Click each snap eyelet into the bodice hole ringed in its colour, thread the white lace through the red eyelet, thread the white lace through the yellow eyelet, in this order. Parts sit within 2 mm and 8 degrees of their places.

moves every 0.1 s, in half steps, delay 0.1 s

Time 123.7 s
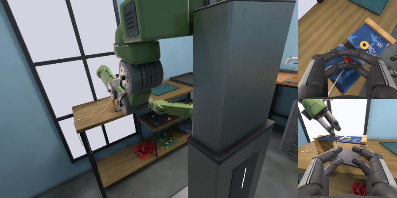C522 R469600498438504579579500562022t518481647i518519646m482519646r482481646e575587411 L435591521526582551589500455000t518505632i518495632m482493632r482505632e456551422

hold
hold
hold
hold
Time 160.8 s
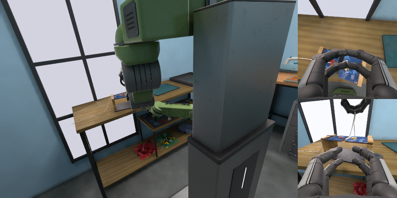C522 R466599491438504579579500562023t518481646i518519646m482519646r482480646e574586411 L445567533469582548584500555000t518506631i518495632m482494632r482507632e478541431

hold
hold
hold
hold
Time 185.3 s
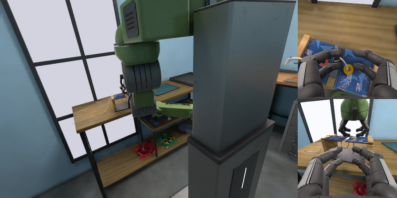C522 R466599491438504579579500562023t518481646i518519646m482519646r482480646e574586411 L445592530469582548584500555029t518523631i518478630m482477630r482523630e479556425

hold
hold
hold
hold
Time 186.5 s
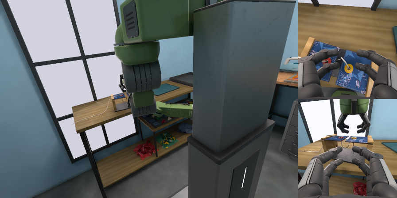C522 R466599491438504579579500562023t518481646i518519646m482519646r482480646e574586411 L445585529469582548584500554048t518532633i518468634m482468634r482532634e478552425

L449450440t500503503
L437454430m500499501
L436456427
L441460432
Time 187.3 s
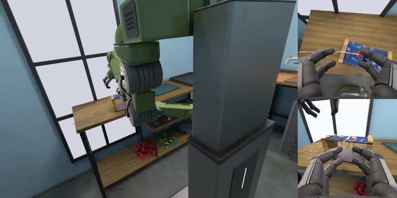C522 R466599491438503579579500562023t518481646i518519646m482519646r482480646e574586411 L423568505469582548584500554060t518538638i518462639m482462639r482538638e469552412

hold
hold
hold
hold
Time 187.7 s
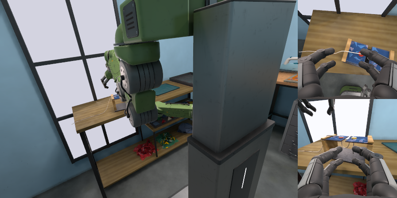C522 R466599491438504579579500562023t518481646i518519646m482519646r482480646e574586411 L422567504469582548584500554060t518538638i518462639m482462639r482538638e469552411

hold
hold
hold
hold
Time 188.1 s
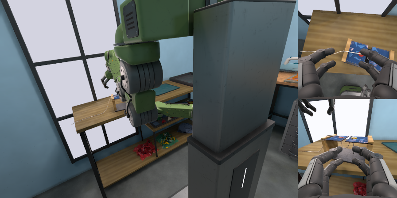C522 R466599491438504579579500562023t518481646i518519646m482519646r482480646e574586411 L422567504469582548584500555060t518538638i518462639m482462639r482538638e469552411

hold
hold
hold
hold
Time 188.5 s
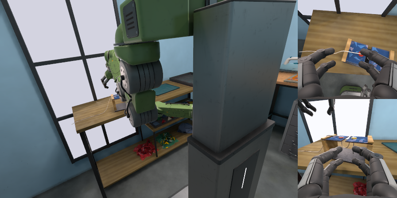C522 R466599491438504579579500562023t518481646i518519646m482519646r482480646e574586411 L422567504469582548584500555060t518538638i518462639m482462639r482538638e469552411

done
